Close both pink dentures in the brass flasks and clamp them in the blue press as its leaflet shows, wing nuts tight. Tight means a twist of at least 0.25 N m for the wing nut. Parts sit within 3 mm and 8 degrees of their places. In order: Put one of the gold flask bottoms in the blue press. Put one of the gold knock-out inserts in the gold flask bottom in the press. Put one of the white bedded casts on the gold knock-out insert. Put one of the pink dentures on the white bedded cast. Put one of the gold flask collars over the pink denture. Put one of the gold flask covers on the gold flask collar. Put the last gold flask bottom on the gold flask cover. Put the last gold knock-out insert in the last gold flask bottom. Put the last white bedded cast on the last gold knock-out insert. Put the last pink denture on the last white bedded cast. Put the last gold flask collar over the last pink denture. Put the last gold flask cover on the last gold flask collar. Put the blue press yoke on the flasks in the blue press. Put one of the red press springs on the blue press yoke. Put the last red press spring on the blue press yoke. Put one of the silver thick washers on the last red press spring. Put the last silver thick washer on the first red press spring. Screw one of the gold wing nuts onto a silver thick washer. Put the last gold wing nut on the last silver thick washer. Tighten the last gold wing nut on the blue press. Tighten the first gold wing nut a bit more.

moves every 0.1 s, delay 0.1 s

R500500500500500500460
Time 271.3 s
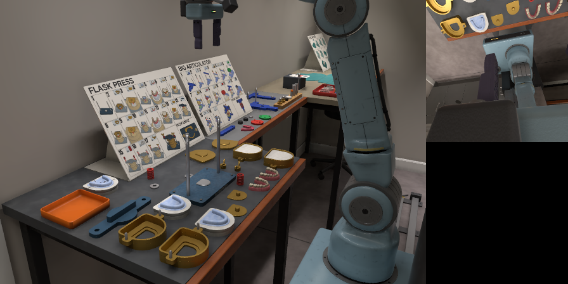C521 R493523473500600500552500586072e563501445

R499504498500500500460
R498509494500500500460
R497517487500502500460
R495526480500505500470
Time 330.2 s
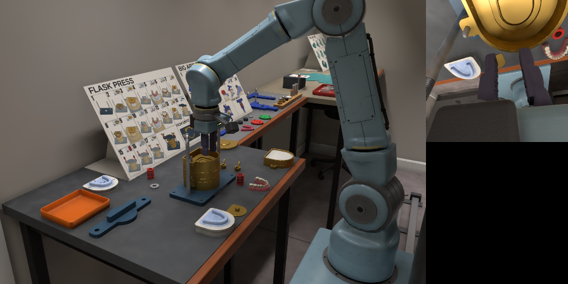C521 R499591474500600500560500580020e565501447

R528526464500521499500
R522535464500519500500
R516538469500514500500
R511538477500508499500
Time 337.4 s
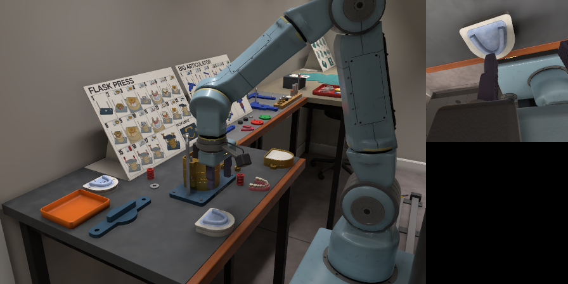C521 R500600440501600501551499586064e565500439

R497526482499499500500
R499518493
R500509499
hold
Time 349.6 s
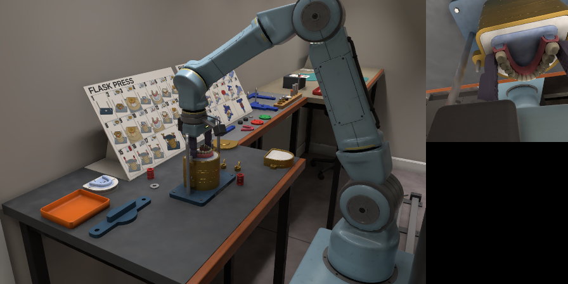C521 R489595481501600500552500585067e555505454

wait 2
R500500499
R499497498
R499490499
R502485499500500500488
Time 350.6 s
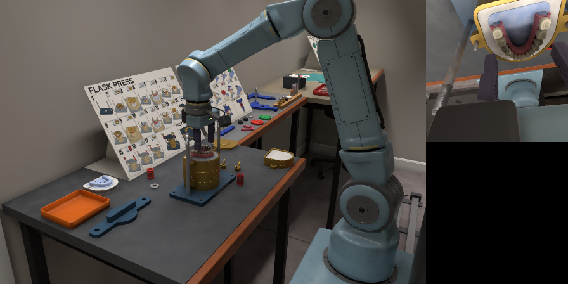C521 R494588479500600500552500585057e561503450

R558502516
R556508529500498500500
R552513538500498499500
R548516543500498499500
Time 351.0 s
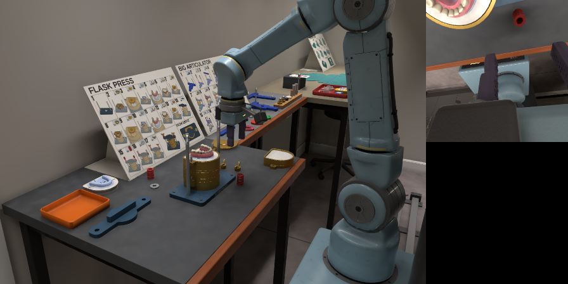C521 R517588485500600500551500586057e574499443

R544518547500498500500
R542520548500498500500
R541523548
R538525546500499499500
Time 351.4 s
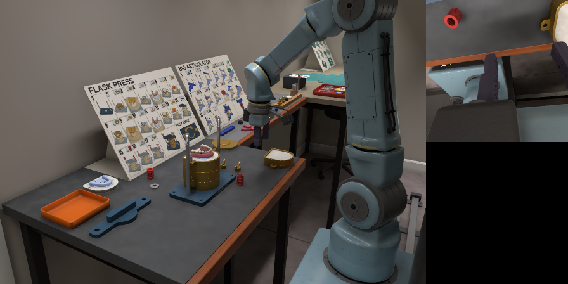C521 R537596504500600499548501588057e575500450

R532527538501499500500
R525527528501499500500
R514524515
R505518506
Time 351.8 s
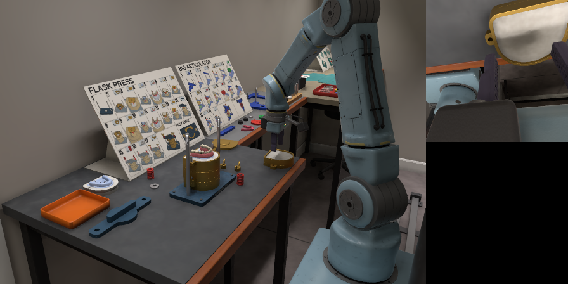C521 R551607521500600499547500588057e573503463

R501509501
hold
hold
R499504500
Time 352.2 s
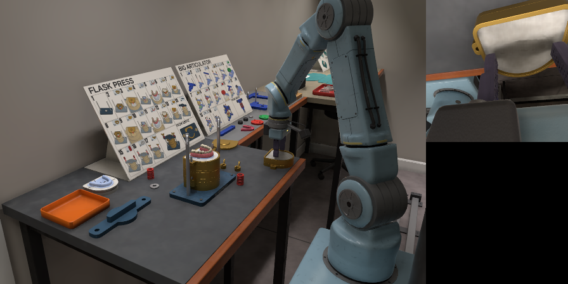C521 R552612522500600500547500588057e572505467

R499507500
R499506500
R500503500500500500514
R500502499
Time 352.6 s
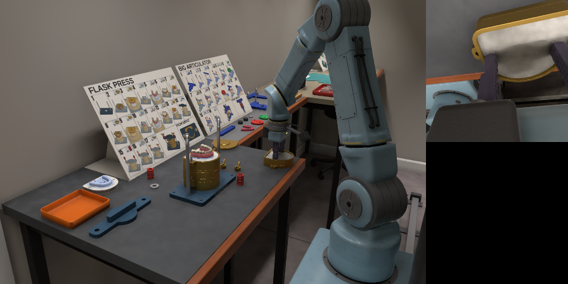C521 R552614522500600500547500588057e572506468

R499501498
hold
R499500499
hold
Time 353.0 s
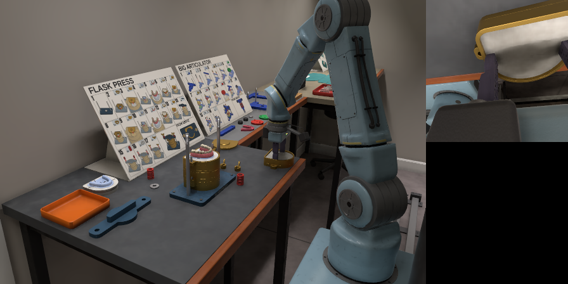C521 R552614522500600500547500588065e571506468

R499498499
R499492499
R497484496
R490475487
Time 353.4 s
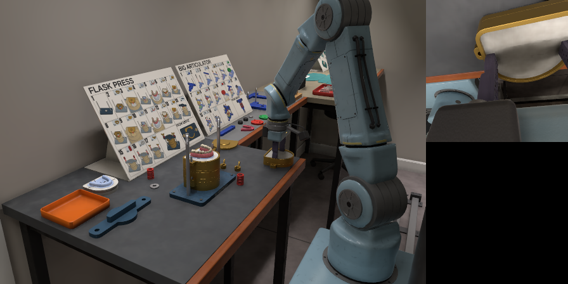C521 R551612521500600499547500588065e572505467

R482469476
R474466466
R468466459
R464468455
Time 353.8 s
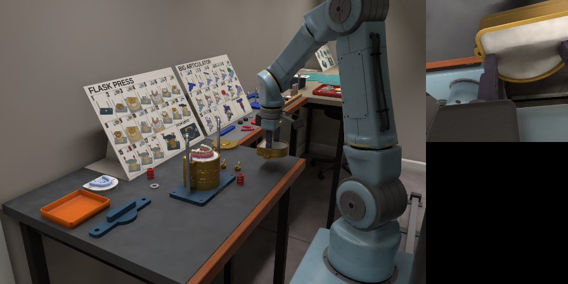C521 R543599510500600500547500588065e574501455

R462469454
R460471455500501500500
R458473456500502500500
R455475459500502500500
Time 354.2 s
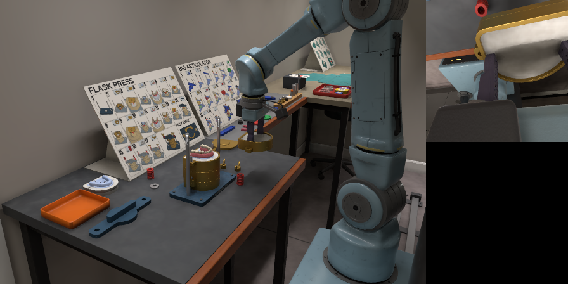C521 R526587490500600500548500588065e578498442

R450478464500502500500
R445485475500502500500
R443493487500502500500
R450503500500502500500
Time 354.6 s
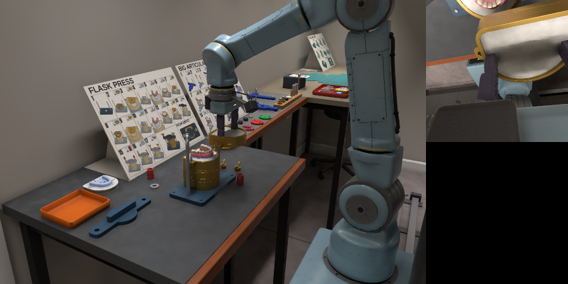C521 R504579477501600500551500586065e573499441

R461510508
R477513508
R490512505
R498506502
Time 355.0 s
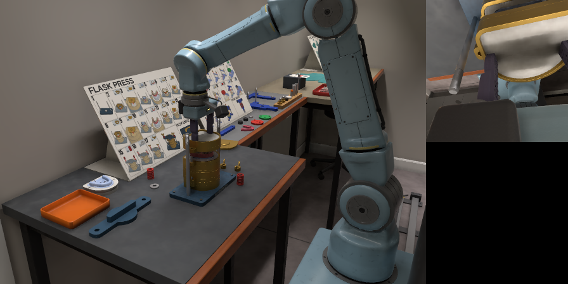C521 R490583479501600500552500585065e560503450

hold
hold
hold
hold
hold
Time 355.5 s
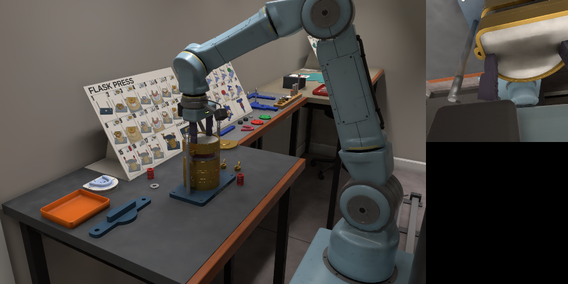C521 R490584480500600500552500585065e559503450

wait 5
R500500500
R500502500
R500503500500500500500
R501504500
R501504500
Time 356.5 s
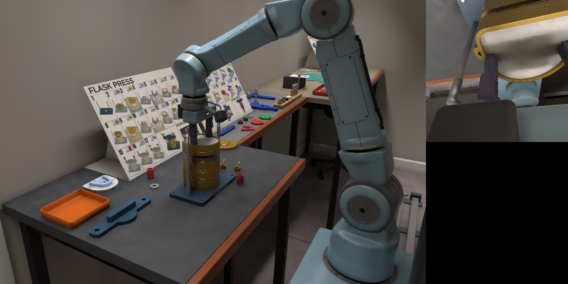C521 R490586480500600500552500585065e558503451

R500504500
R500504500
R500504500
R500504500
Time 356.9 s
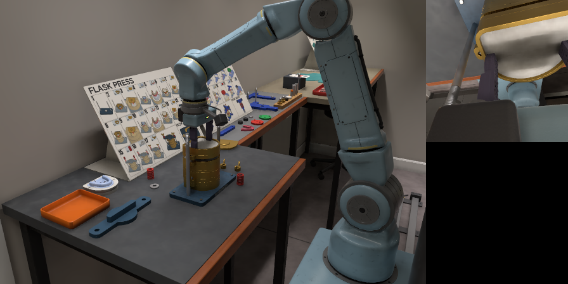C521 R490588480500600500552500585065e558504451

R500504500
R500504500
R500504500
R501505500
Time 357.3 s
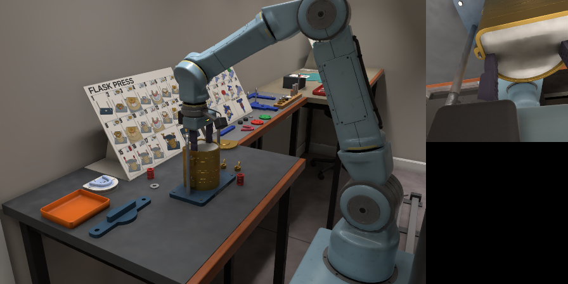C521 R490590480500600500552500585065e557504452

R500500500
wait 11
R501500500500500500490
R501500500500500500490
R500500500500500500494
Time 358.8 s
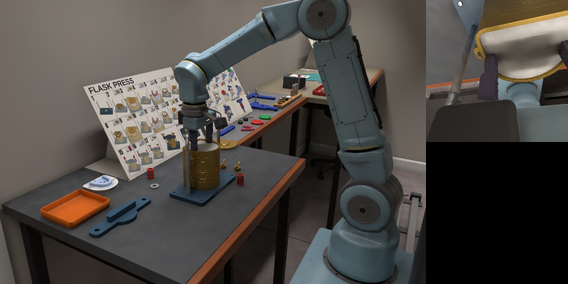C521 R490590480500600500552500585063e557504451

hold
R500500500
R501499501
R501497502
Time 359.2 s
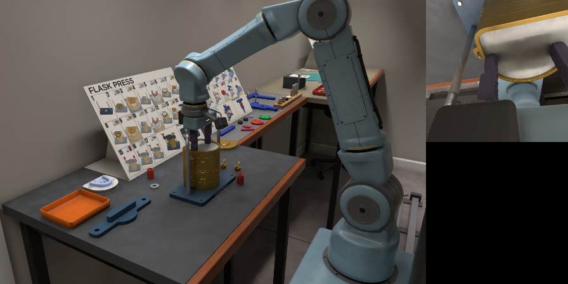C521 R490590480500600500552500585057e557504451

R500493504
R498489509500500500490
R494487521
R491488535500505500500
